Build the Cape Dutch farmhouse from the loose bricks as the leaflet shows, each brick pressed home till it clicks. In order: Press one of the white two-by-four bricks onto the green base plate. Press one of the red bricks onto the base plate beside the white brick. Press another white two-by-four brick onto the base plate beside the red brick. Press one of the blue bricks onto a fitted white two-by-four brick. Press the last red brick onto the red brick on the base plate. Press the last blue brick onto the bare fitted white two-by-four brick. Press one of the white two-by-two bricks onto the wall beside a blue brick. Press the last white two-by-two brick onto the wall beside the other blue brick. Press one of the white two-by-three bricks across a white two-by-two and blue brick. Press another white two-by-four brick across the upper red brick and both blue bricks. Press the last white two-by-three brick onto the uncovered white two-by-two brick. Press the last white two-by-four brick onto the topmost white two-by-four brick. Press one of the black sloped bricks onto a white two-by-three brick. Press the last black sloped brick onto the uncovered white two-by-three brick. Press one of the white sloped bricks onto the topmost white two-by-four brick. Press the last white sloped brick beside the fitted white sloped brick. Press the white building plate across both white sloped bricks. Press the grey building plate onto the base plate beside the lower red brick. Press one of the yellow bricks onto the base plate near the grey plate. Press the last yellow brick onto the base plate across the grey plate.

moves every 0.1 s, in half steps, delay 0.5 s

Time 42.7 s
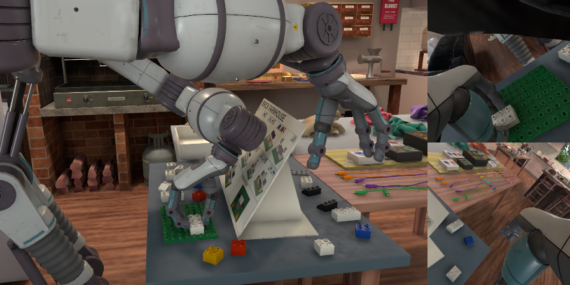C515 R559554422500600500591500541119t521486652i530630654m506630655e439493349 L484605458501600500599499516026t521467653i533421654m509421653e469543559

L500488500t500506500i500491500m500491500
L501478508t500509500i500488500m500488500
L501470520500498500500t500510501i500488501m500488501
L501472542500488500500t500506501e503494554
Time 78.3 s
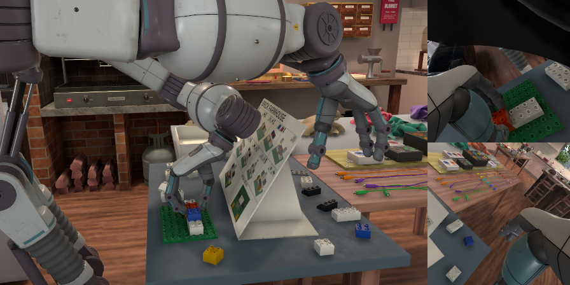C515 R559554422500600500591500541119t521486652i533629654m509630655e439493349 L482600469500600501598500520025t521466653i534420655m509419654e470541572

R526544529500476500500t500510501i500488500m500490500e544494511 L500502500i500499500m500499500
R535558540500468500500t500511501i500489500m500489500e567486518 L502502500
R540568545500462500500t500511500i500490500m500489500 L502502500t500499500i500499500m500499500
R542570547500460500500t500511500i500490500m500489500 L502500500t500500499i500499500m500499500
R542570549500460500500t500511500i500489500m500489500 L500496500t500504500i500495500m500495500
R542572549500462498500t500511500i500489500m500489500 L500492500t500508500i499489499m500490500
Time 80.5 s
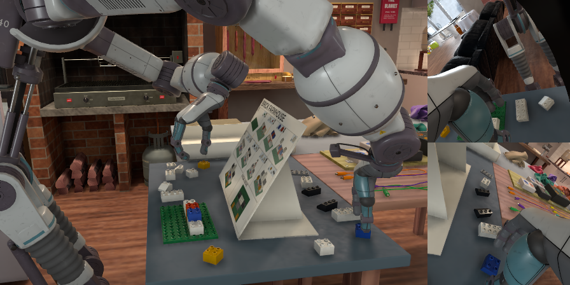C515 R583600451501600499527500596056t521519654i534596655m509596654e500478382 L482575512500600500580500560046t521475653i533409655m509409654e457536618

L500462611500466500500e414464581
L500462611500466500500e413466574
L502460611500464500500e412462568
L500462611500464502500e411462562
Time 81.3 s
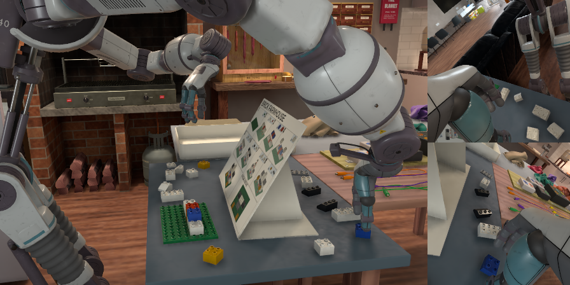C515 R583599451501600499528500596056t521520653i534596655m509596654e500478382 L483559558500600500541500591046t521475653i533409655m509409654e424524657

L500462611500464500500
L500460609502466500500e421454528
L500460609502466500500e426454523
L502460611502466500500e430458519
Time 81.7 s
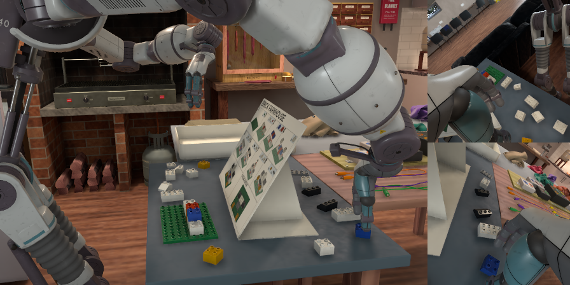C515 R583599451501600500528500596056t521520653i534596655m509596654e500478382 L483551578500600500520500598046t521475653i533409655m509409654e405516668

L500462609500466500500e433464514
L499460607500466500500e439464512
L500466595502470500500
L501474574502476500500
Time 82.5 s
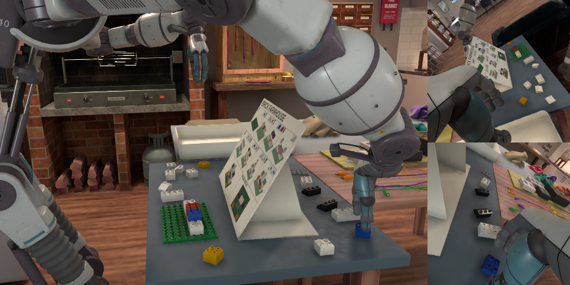C515 R583600451501600499528500596056t521520653i534596655m509596654e500478382 L483534626500600499467500595046t521475653i533409655m509409654e374500679

hold
R502518502t500504500i500496500m500497500e509504511
R502532504t500507500i500493500m500493500e521506522
R502536502t500510500i500490500m500490500e521502524
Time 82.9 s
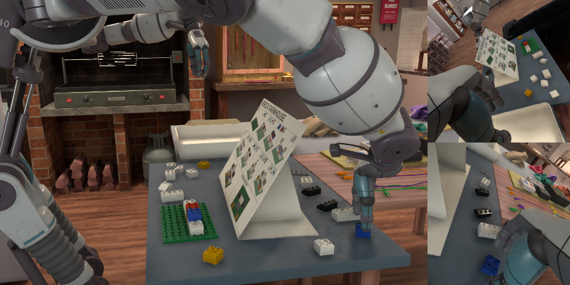C515 R583599451501600499528500596056t521520653i534596655m509596654e500478382 L483531635500600499458500591046t521475653i533409655m509409654e368497679

R502526500t500511500i500489500m500489500e514500516
R502512500502500500500t500511500i500489500m500489500e507500509
Rt500510500i500489500m500489500
Rt500505500i500498500m500495500
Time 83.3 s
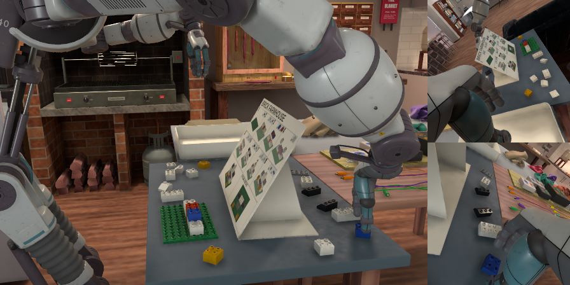C515 R583600451501600499528500596055t521520653i534595655m509596654e501478383 L483531635500600500458500591046t521475653i533409655m509409654e368497679

Rt501509497i499496498m499497498
Rt502521494i498492497m499493496
Rt503529490i498486495m499488494
hold
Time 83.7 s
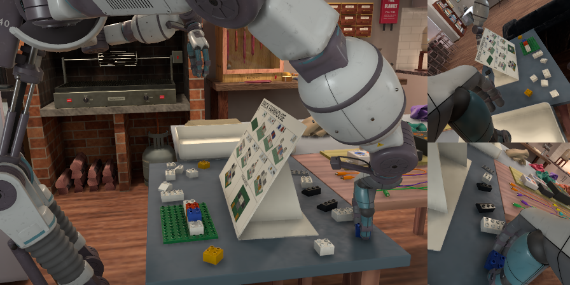C515 R584606451500600500527500596029t521533654i534582655m509582655e504479386 L484531635500600500458500591046t521475653i533409655m509409654e368496679

Rt503528491i498484496m499486495
R498496500
R494480497500496500500
R487464490500490500500
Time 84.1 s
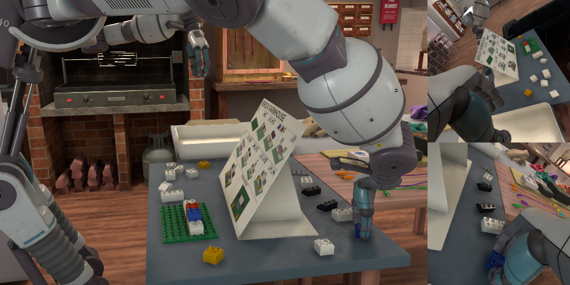C515 R583606451500600500527500596027t522534653i533581655m509581654e504479386 L483531635500600500458500591046t521475653i533409655m509409654e368497679

R462458473500476500500
R436462454500464502500
R418474440500456502500
R409482433500454502500
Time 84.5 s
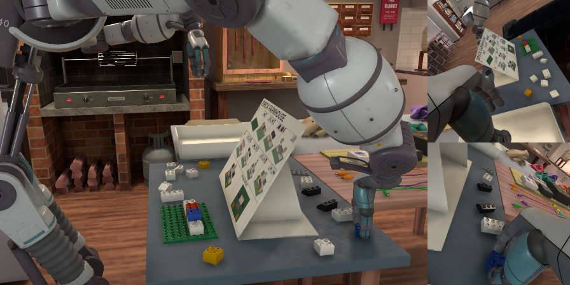C515 R583606451500600500527500596025t522535653i533580655m508581654e504479386 L483531635500600500458500591046t521475653i533409655m509409654e368497679

R401490436500452502500e448494454
R396490445500450502500
R392490457498450502500
R389488464498450502500
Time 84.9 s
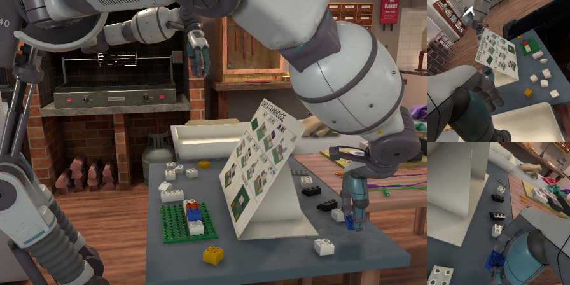C515 R574597444501600500508500600025t522535653i533580655m508580654e498476379 L483531635500600500458500591046t521475653i533409655m509409654e368497679

R384488476499450504500t501524492i499488496m500485494
R383488485501452504500t501521493
R383488499499452504500t501519493i500495498
R385486513498450502500t500517494i500497499e451524476
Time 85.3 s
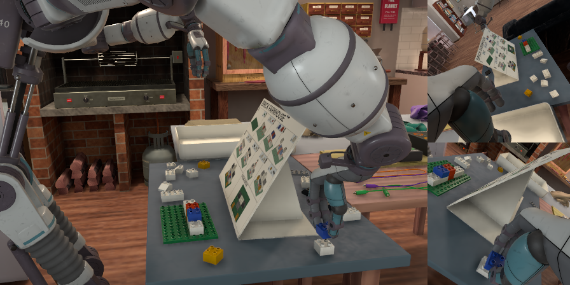C515 R554595432501600501474499597025t522535653i533580655m508580654e485475368 L483531635500600500458500591046t521475653i533409655m509409654e368497679

R392486536498450502500t500514495i500498500m499486495
R400486557501450504500t499512496i500499500m499487495
R417488579499450504500t499509497i499500500m500488495
R431488595499450504500t499507498m500489496
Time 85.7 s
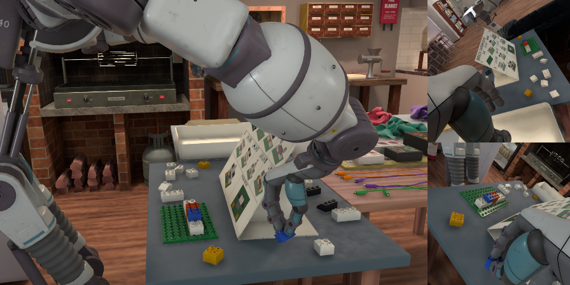C515 R530592427501600501443499582009t524545651i532568652m509581655e469482358 L483531635500600500458500591046t521475653i533409655m509409654e368497679

R438490603500452502500t499505498i500501500m500490496
R441490604500452502500i501501500m499491496e621444577
R441490606501450504500t499505499i501502501e629446593
R441490606501450504500t499506498m500491496
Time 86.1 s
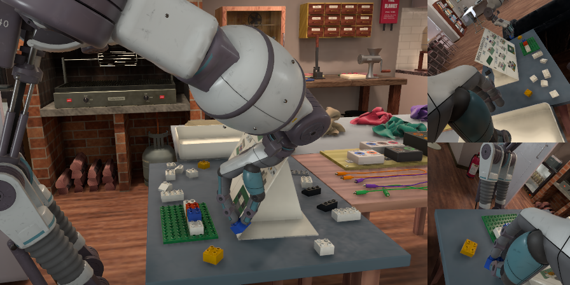C515 R511590434500600501421500561009t524545651i533569653m508580656e462485355 L483531635500600500458500591046t521475653i533409655m509409654e368497679

R444494600502454502500t499508498i500499500m500490496 L500500500
R449498591502458502500m500491496
R457510576502466502500t500509497i499497499m500489496e592472625
R467522559502474502500e581464629
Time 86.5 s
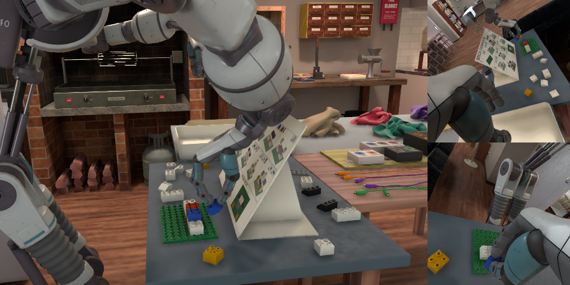C515 R496587456500600499403500526010t524544651i533570652m509580655e482475366 L484531635500600500458500591046t521475653i533409655m509409654e368497679

R480528535502484502500t499508498m500490496e557468602
R490530513
R496520502t499507498i501500500
Rt499503499i501502501m499492497
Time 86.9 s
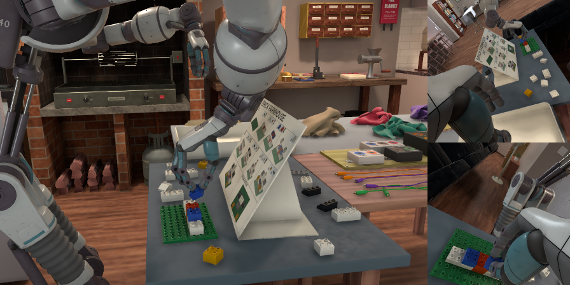C515 R485586475499600499400499494011t524544652i533570653m509580655e507467390 L484531635500600500458500591046t521475653i533409655m509409654e369497679

Rt499502499i501503501
Rt499500500m499494498
Rt499500500i500502501m500495498
hold
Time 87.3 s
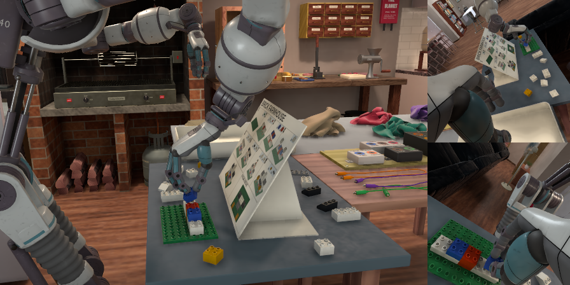C515 R481592482498600499401498485010t524544652i532569653m509580656e519462411 L484532635500600500458500591046t521475653i533409655m509409654e368497679

hold
Rm500497499
R500496500
R501484510498502500500
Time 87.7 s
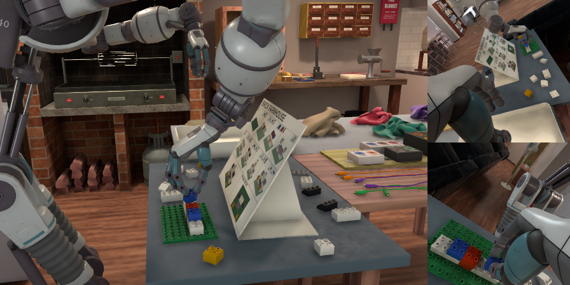C515 R481592481498600500401498485013t523541652i533572654m508578655e520462411 L483531635500600500458500591046t521475653i533409655m509409654e368497679

R501470520498506500500t500502500
R501474538499524504500
R502488550497544510500
R503502554498556512500
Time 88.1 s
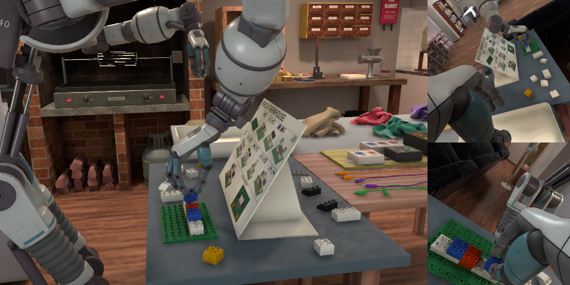C515 R481592481498600500401498485015t523540653i533573654m509578655e520462411 L483531635500600500458500591046t521475653i533409655m509409654e368497679

R505508554500560512500t500503499e495524489
R503510554500560512500t500504499e500508498
R503512556502560512500t500505499i500499500m500496499e500508498
R501516556503558512500t500505499
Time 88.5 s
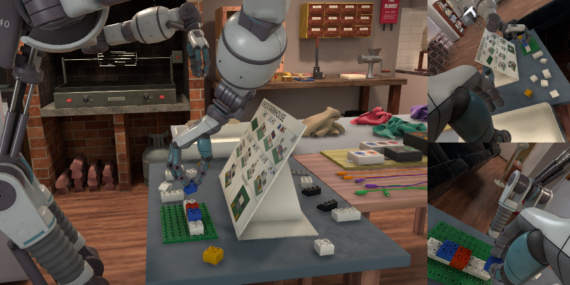C515 R481588487496600498400496496015t523540653i533573654m509578655e519460411 L483531635500600500458500591046t521475653i533409655m509409654e368497679

R503516554505558511500t500506498i500498499m500495498
R502518550505560511500t500503499
R502522546507560509500t499502499i500501500m500495498
R502526544509554507500i500501500
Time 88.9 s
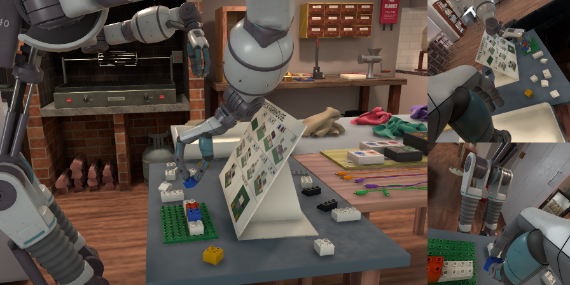C515 R482589498487599500408488537014t523541653i533573654m509578655e519463410 L484531634500600500458500591046t521475653i533409655m509409654e368496679

R501530540509548507500t500504499e489544479
R502534528504530503500t500506499i500499500e505524509
R500534516t500507498i500498500m499495498e513514527
R501528510502502500500t500507498e516506528
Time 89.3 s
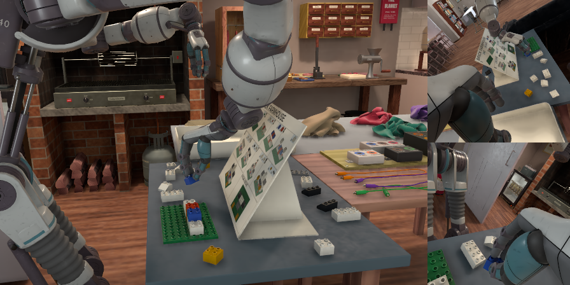C515 R482592510481598508432481571012t524542653i533571653m509578656e518469407 L483531635500600500458500591046t521475653i533409655m509409654e368497679

R498524502t500503499i500501500m500495498e513504523
R500514500t499500500m500496498e508500515
R500506500e503498506
Rt499501500e500504502
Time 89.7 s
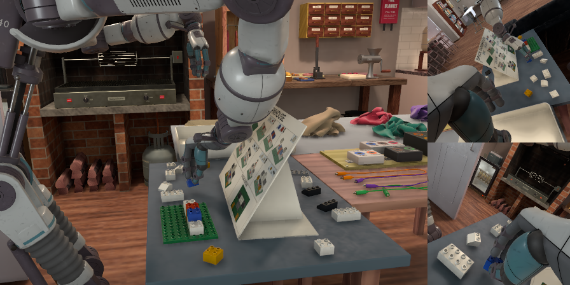C515 R482598518480597516454476586013t524542653i533572654m509578656e518476405 L483531635500600500458500591046t521475653i533409655m509409654e368497679

Rt499503499
Rt500506499m500496499
R500504500t501507498
Rt501505499i500501501m500497499
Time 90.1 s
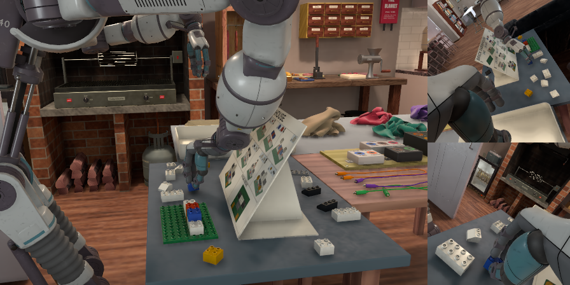C515 R482602519480596517454475585012t524542652i533570653m509578656e520477410 L484531635500600500458500591046t521475653i533409655m509409654e368497679

R500502500t500501500i500500501m500499499
R498498500t500498500i500500499m500500499
Ri500501499m500501499
R500500500t500498500i500502500m500501500
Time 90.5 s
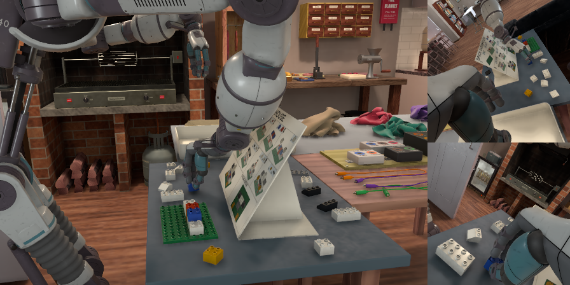C515 R482602519480596517454475585012t523542653i533570653m509578655e520477410 L483531635500600500458500591046t521475653i533409655m509409654e368497679

Rt500498500m500502500
R500498500t500496500i500506501m500503500
R500492500t499492501i501511501m500506500
R500486500t499489501i501514501m500508500e495494489
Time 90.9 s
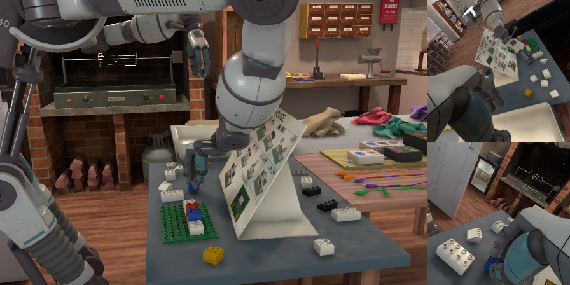C515 R481602519480596517454475585013t523541653i533570653m509578655e520477410 L483531635500600500458500591046t521475653i533409655m509409654e368497679

R500480500496506497500t499488501i501515501m500510500e497478494
R498478502491512491500t499487500i500513501m500511500e506458513
R497486506486516486500i500510500m500509500e520438548
R495498509482522482500e533422589
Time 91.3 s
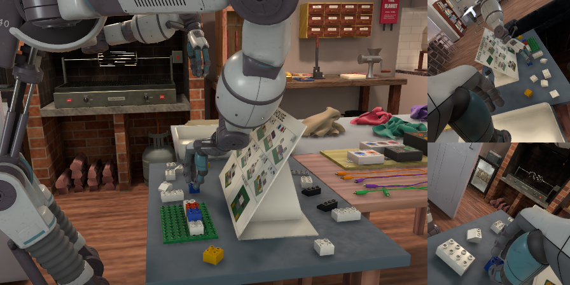C515 R481602519480596517454475585019t523538653i533574653m509581655e520477410 L483531635500600500458500591046t521475653i533409655m509409654e368497679

R495506509477524481500e541414630
R495508509480524482500e537420649
R500506502486514488500e521446604
R500502500
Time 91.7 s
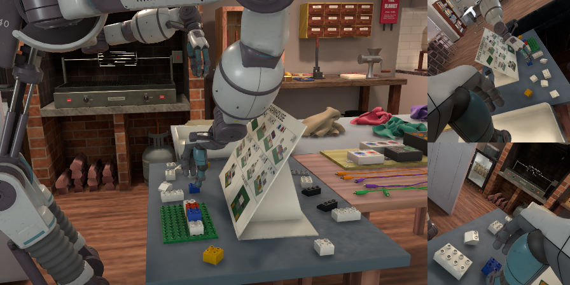C515 R482598519485598514458481589048t521524653i534592655m509593655e520472410 L483531634500600500458500591046t521475653i533409655m509409654e368497679

R499500496498500498500
hold
hold
hold
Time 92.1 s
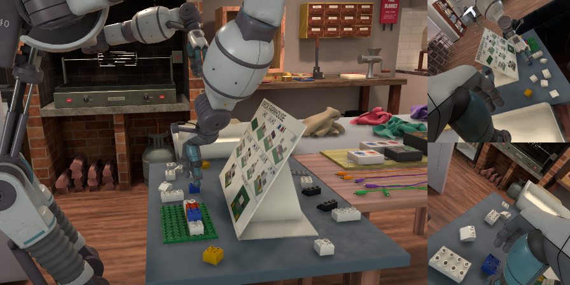C515 R481599520499600501472498596055t521520653i534596654m509597655e527457432 L483531635500600500458500591046t521475653i533409655m509409654e368497679

hold
hold
R499518506500510500500t500504500i500499500m500498500
R498532512500520500500t500507500i500495500m500494500e509544507
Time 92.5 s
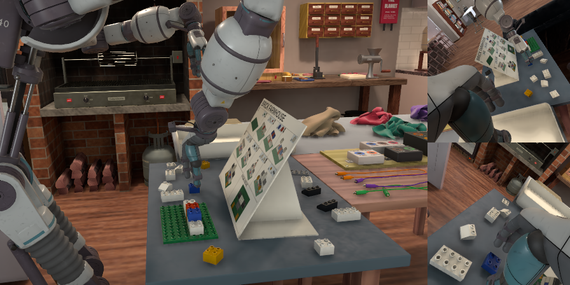C515 R482599519500600500473500596055t521520653i534596654m509597655e528453439 L483531634500600500458500591046t521475653i533409655m509409654e368497679

R497536510500516502500t500510500i500492500m500491500e508546503
R501524504t500511500i500489500m500489500e504530499
R500512500t500511500i500489500m500489499e502512500
Rt500510500i500489500m500489499e500508498
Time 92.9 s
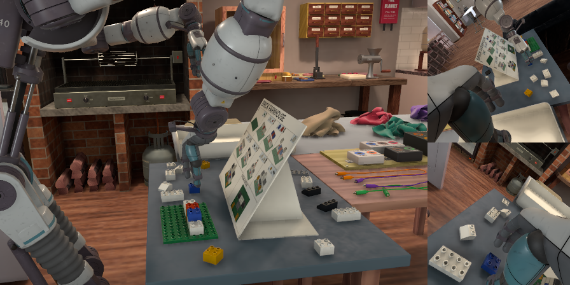C515 R482599519500600500473500596055t521520653i534596654m509597655e528453439 L483531635500600500458500591046t521475653i533409655m509409654e368497679

R500500500t500505500i500495500m500494500
Rt501504498i499499499m500498499
Rt502516495i499495498m500494497
Rt503527491i498489497m499489495
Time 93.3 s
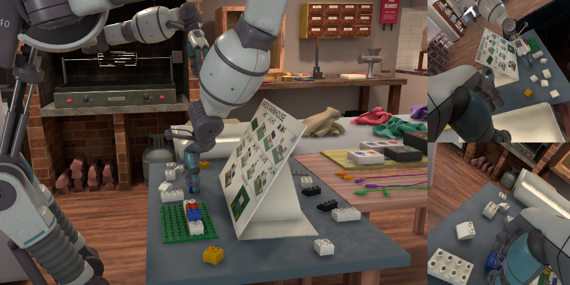C515 R482605521499600500482500598038t521530653i534588654m509588655e530460441 L484531635500600500458500591046t521475653i533409655m509409654e368497679

Rt503528491i498487496m499487495
Rt503528491i498485496m499486495
R500496500
R500478498
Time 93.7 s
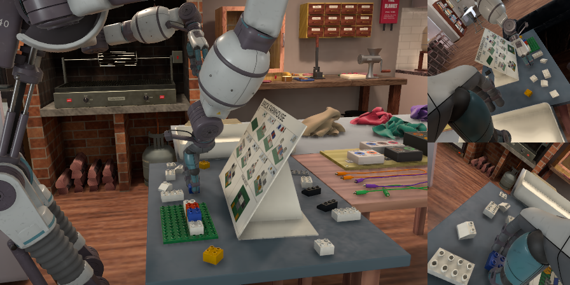C515 R481606521500600500482500598028t521533653i534582655m509582655e530461440 L483531635500600500458500591046t521475653i533409655m509409654e368497679

R499460494500498500500
R498456486500486500500
R499464480500470500500
R501474474500462500500
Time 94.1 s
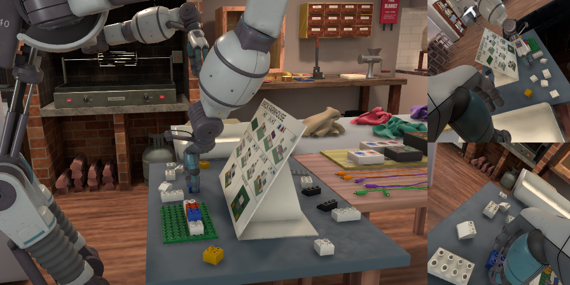C515 R481606521500600500482500598026t522536653i533582654m509581654e530461440 L483531635500600500458500591046t521475653i533409655m509409654e368497679

R502480467500460500500
R501484464500460500500
R501486464498460500500e486496451
R501490464498458502500e486508453
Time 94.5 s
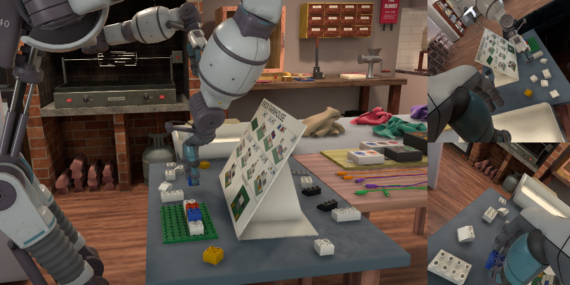C515 R481599519500600500476500597026t522535653i533582655m509581654e528454438 L483531635500600500458500591046t521475653i533409655m509409654e368497679

R501492462498458500500e486512455
R502490466500460502500e487512459
R499498462498460502500e492514471
R501494464498460500500e493506479
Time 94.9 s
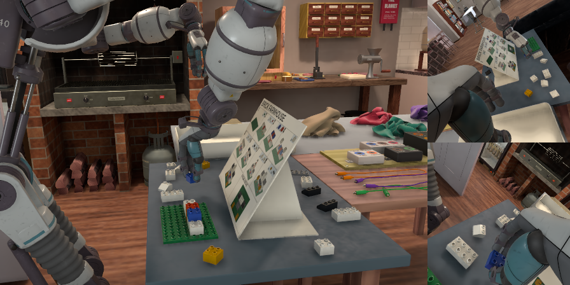C515 R481594512500600501449499586026t522535653i533582655m509581654e525449431 L484531635500600500458500591046t521475653i533409655m509409654e368497679

R501496464498460500500e497504488
R501494464498460500500
R501494464498458500500
R499496464498458500500
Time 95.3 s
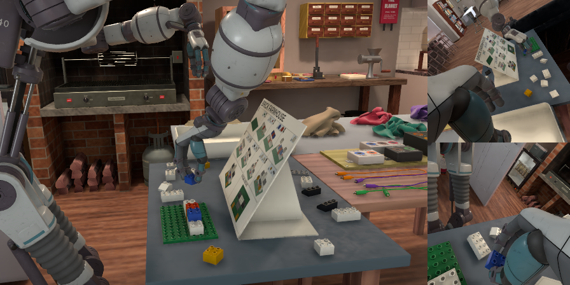C515 R481593505499600501427499568026t522535653i533582655m509581654e522452421 L483531635500600500458500591046t521475653i533409655m509409654e368497679

R499498464498460500500e503496512
R499498464498460500500e504494518
R499498464498460502500e506490519
R499502464498458502500e509492523
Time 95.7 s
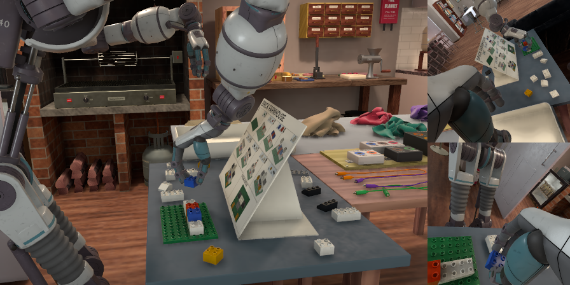C515 R482591497499600500410499544025t522535653i533582655m509581654e521453417 L483531635500600500458500591046t521475653i533409655m509409654e368497679

R499508464498458500500t502528491e511492527
R502508467500460498500e510492531
R498518468498464500500e514498534
R499524478498476500500e514508529
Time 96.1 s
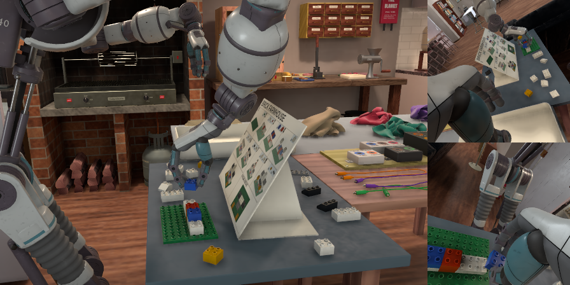C515 R482591489499600500401499516025t522535653i533582655m509581654e521452417 L484531635500600500458500591046t521475653i533409655m509409654e368496679

R501528490
R500518498
hold
hold
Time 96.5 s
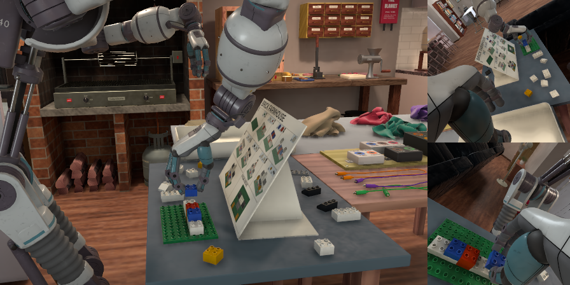C515 R482592481499600500401499487025t521536653i533582654m509581655e522451422 L483531635500600500458500591046t521475653i533409655m509409654e368497679

R500500498
hold
hold
hold
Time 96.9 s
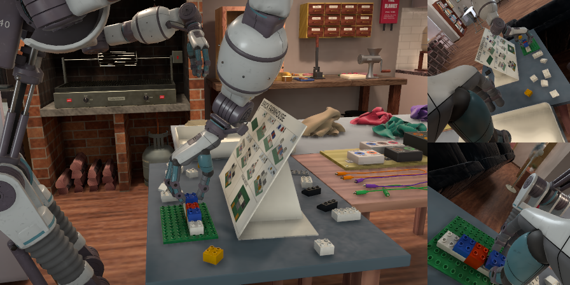C515 R482597479498600499402498480025t521536653i533582654m509581655e524454426 L484531635500600500458500591046t521475653i533409655m509409654e368497679

R501502496
R501506492500502500500
R501508494
R500510498
R500510500
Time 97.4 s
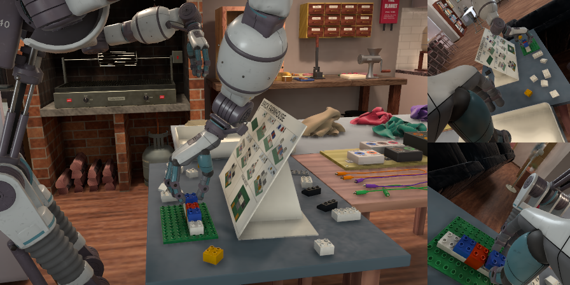C515 R482597479498600499402498480025t521536653i533582654m509581655e524454426 L483531635500600500458500591046t521475653i533409655m509409654e368497679

R500514500
R500516500
R500522498
R500518498
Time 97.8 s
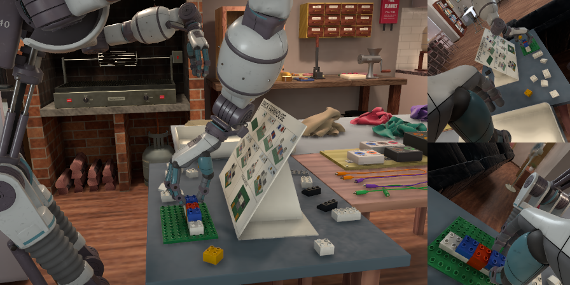C515 R482598478498600499402498481025t521536653i533582654m509581655e524454425 L483531635500600500458500591046t521475653i533409655m509409654e368497679

hold
hold
hold
R500508500t502521493i499490497m499490496
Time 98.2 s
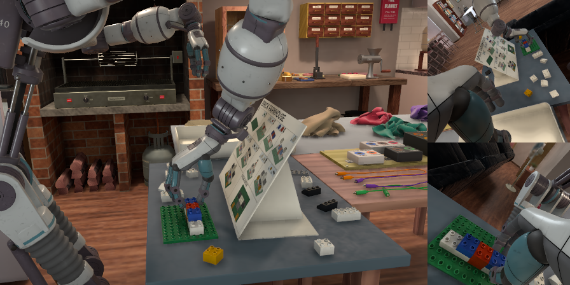C515 R482600478498600499402498481025t521535653i533581654m509581654e525456425 L483531635500600500458500591046t521475653i533409655m509409654e368497679

R500502500t501507498i500496499m500496499
R500500500t500499500i500501500m501500500
Rm500501500
Ri500501500
R500500500t500500499i500501500m499501500
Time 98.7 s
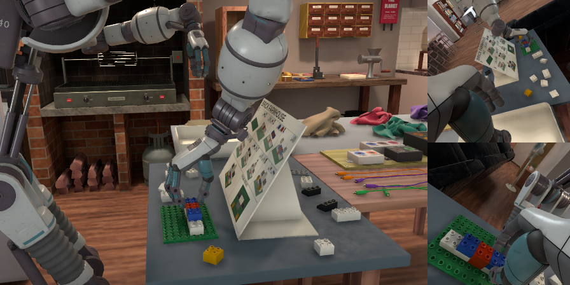C515 R482600478499600499402498481025t521535653i533581654m509581654e525456425 L483531635500600500458500591046t521475653i533409655m509409654e368497679

R500494500t500498500i500503500m500503500
R500486500t500493500i500507500m500507500
R502470498t500489501i500510500m500510500e491474493
R505458493498502500500t500489500i500511500m500511500
